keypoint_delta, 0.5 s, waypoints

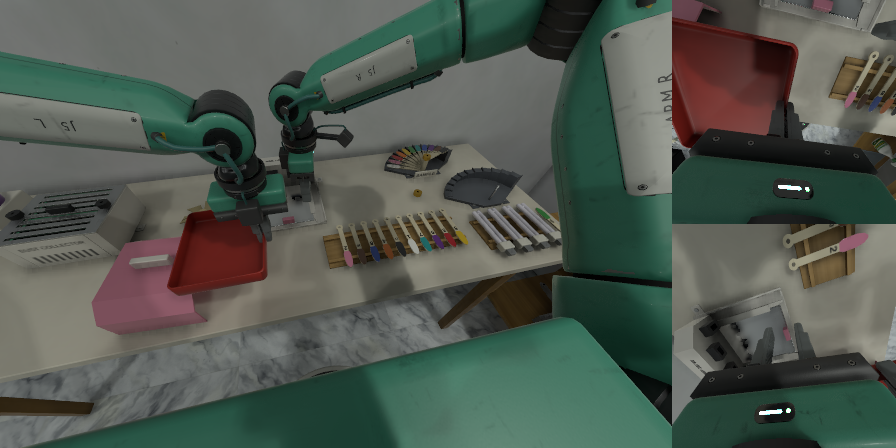R -71 359 416, 0 100 0, 8 0 -100, 30. L -138 340 269, 0 100 0, 98 0 21, 2. Base. Head -12 49. Camera 482, 0 75 66, 100 0 0

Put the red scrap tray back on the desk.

R629495500515501502485501495 L545585510495501499504501501 B500500500 E501500
